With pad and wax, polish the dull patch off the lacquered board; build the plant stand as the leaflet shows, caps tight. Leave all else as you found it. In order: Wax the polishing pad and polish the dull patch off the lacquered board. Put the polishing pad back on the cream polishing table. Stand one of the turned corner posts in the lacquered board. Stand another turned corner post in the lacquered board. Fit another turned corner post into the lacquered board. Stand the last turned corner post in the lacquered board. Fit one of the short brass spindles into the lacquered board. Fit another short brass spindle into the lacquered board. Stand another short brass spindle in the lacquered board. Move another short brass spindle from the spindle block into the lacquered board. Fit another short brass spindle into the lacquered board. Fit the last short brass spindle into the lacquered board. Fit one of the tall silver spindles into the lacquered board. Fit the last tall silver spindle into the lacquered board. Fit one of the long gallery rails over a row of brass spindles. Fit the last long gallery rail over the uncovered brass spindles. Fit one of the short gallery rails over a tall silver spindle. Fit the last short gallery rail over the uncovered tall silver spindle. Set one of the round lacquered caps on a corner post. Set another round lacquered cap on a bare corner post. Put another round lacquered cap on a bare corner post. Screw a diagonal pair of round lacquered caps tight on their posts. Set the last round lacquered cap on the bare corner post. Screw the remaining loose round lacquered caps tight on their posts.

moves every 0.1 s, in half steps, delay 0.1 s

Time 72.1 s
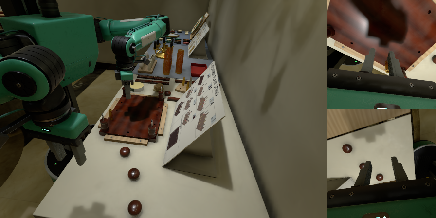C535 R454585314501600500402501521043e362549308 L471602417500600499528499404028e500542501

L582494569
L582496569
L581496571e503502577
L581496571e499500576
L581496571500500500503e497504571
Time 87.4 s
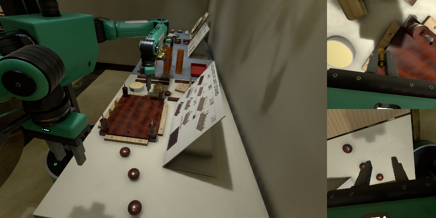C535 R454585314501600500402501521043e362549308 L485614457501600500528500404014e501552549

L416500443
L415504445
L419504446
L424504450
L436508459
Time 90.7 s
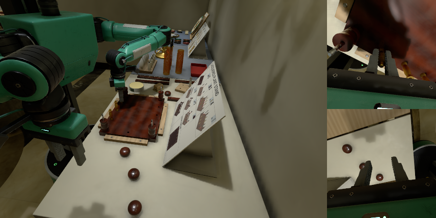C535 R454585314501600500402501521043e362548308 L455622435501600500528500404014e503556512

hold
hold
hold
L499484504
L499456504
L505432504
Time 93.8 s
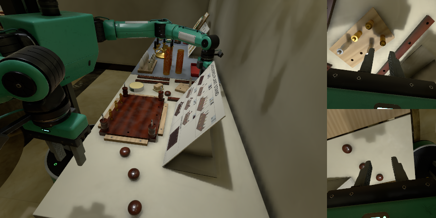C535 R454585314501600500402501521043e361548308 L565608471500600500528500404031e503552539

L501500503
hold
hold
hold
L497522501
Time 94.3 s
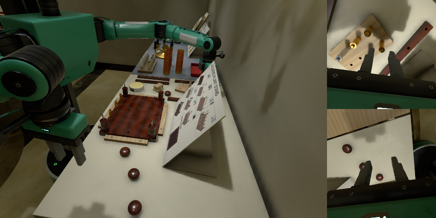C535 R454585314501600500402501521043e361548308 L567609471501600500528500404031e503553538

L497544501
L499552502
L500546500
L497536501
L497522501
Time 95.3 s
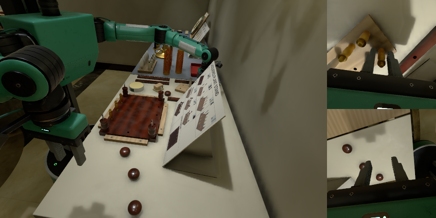C535 R454585314501600500402501521043e361548308 L567622471501600500528500404016e503560538

hold
L497494501
L497468501
L493440502e502470501
L471426492e500464506
L445428483e497468516
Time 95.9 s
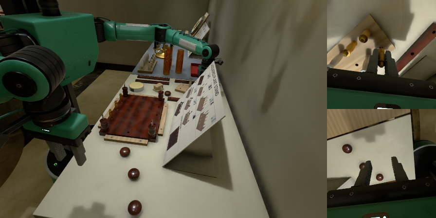C535 R454585314501600500402501521043e361548308 L567616471501600500528500404014e503557538

L424442474e497472516
L413456465
L409466458499500502500
L408474453
L408480449
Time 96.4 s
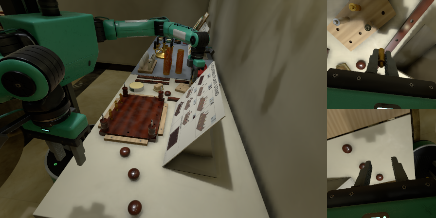C535 R454585314501600500402501521043e361548308 L547602462501600500528500404014e502550543

L409484445e505492474
L413488440e504486463
L416492437
L420498432
L424498427
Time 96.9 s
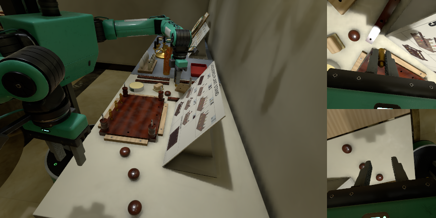C535 R453585314501600500402501521043e361548308 L523599446501600500528500404014e503547536

L429504424
L436506421e501500418
L443512415e497502410
L451518411e493510404
L462526408e489516405
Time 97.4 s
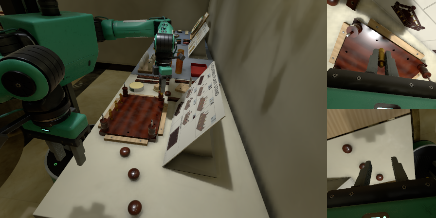C535 R454585314501600500402501521043e361548308 L505600424501600500528500404014e503547516

L475530409e483514403
L488536413
L497544425
L502548446
L505546468
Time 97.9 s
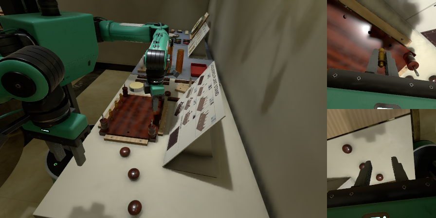C535 R454585314501600500402501521043e362548308 L500610400500600500528500404014e499552492

L505530487
hold
hold
hold
hold
L501502503
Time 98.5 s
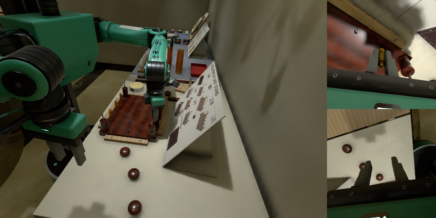C535 R454585314501600500402501521043e361548308 L500617395501600500528499404014e497556487

L501506503
L499508502
L499508504
L499508504
L499508504
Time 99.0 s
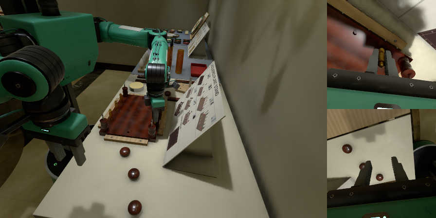C535 R454585314501600500402501521043e361548308 L501619395501600500527500404014e497557487

L499510502
L499508502
L499504502
hold
hold
L499500502500500500514
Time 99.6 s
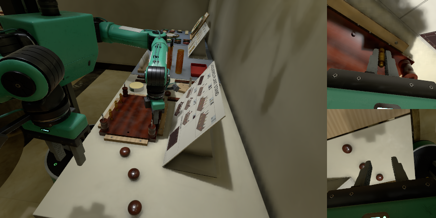C535 R454585314501600500402501521043e361548308 L501621395501600500528500404014e497559487

hold
hold
hold
L497480503
L497452503
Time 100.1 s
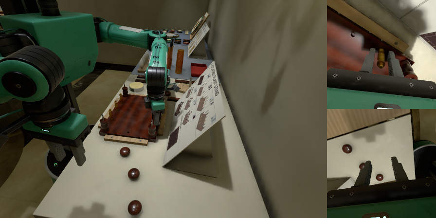C535 R454585314501600500402501521043e362548308 L501622395500600500527500404028e497559487

L500434513e502464505
L504430531e509460524
L514442558e516466552
L524466584
L532482598
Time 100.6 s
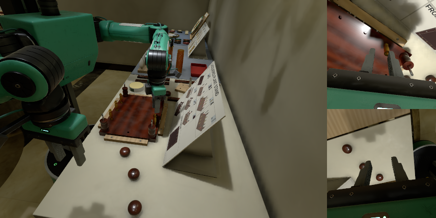C535 R453585314501600500402501521043e362548308 L502607401501600500528499404028e499550494

L537490600
L542492599
L545492596e508498587
L549492596e503494582
L551494592e499496576
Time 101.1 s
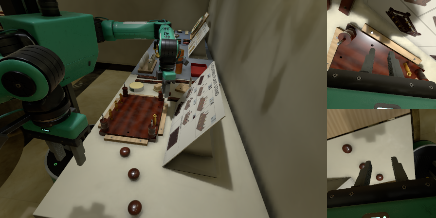C535 R454585314501600500402501521043e361548308 L513604427501600499528499404028e504549520

L555496591500500500503
L558496590
L560498589
L563500586
L565500582e489498549
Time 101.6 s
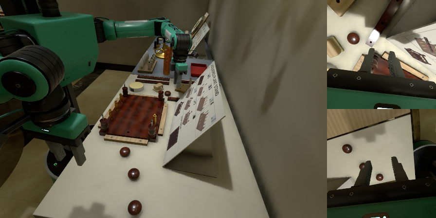C535 R454585314501600500402501521043e362549308 L528603452501600499527499404031e502550541

L567500582
L570500579
L572504578
L572508574
L569510569e499502508
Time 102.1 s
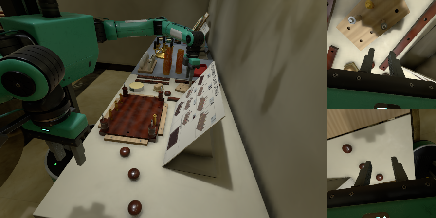C535 R454585314501600500402501521043e362549308 L547604473500600499527499404031e499551553

L563514558
L550520545
L533520528
L515508512
hold
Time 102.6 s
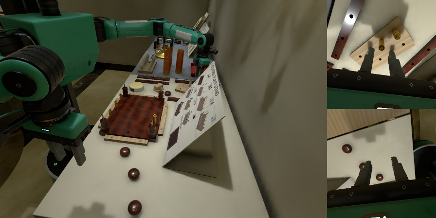C535 R454585314501600500402501521043e361548308 L562609487500600500528500404031e499553555

hold
hold
hold
L497520501
L497542501
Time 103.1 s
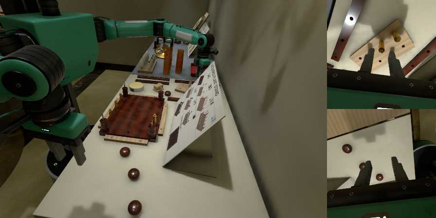C535 R454585314501600500402501521043e361548308 L562609487500600500527500404031e499553555

L497552501
L498548499
L497536501
L499522502
hold
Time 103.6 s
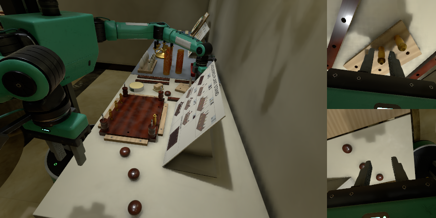C535 R454585314501600500402501521043e361548308 L562621487500600500527500404031e499559555

L497500501
L497498501500500500469
hold
hold
hold
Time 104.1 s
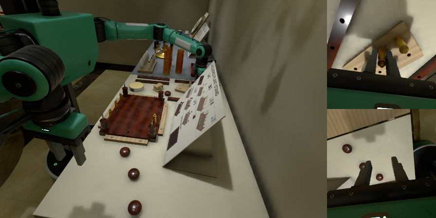C535 R454585314501600500402501521043e361548308 L562622487500600500527500404014e499560555

L499492502
L497468501e504480495
L496438499
L489416490
L479410476
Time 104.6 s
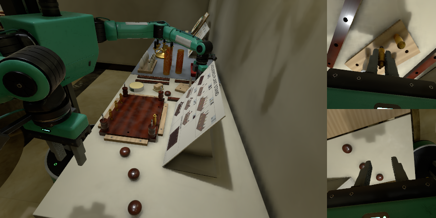C535 R454585314501600500402501521043e361548308 L562616487500600500528500404014e499556555

L462420457
L447436439
L439458426e507476467
L435474420
L431488419
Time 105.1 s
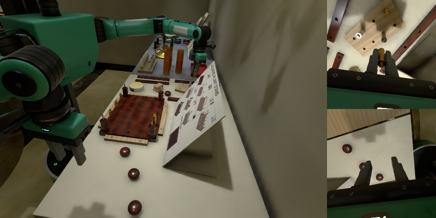C535 R454585314501600500402501521043e361548308 L551597474501600500528500404014e500548550

L430498421
L433504419e510496448
L435510420
L433514419
L432520421
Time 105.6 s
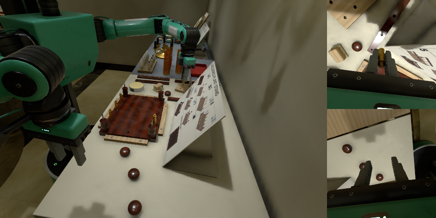C535 R454585314501600500402501521043e361548308 L533597451501600500528500404014e502546538

L436522423
L436526423e503512429
L435530425e500510432
L436534427e498512427
L440538430
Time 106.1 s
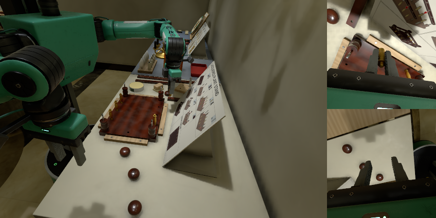C535 R454585314501600500402501521043e361548308 L516605429500600500528500404014e504549520

L446538437
L458540451
L469538466
L483524483
hold
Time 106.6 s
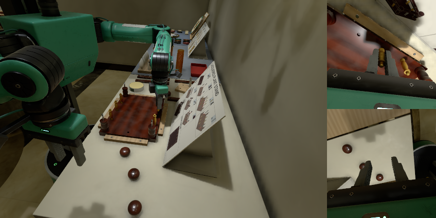C535 R454585314501600500402501521043e362548308 L503616413500600500528500404014e502555505

hold
L499498504
hold
hold
L499502502
L499506504
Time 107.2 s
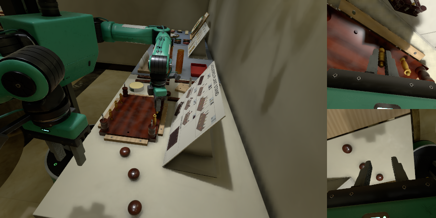C535 R454585314501600500402501521043e362548308 L502617412500600500527500404014e502556504

L497508503
L497510503
L499510502
L499508502
L499508502
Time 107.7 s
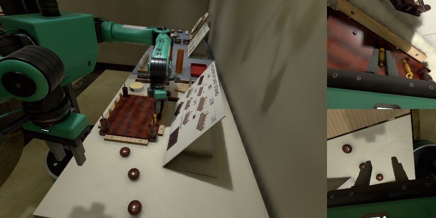C535 R454585314501600500402501521043e362548308 L502620412500600500527500404014e502557504

L499508502
L499504502
hold
hold
L497500503500500500514
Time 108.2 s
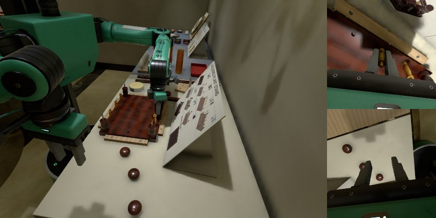C535 R454585314501600500402501521043e362548308 L502622412500600500527500404014e502558504

hold
L499498502
hold
L499482502
L499454502e499472497
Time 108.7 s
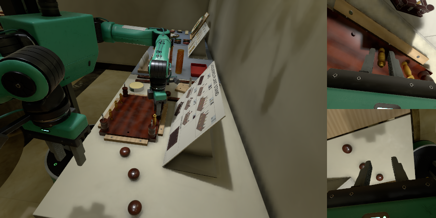C535 R454585314501600500402501521043e362548308 L502621412500600500527500404028e502558504

L500430511
L504420525
L520434547
L536460572
L549482591e507490579
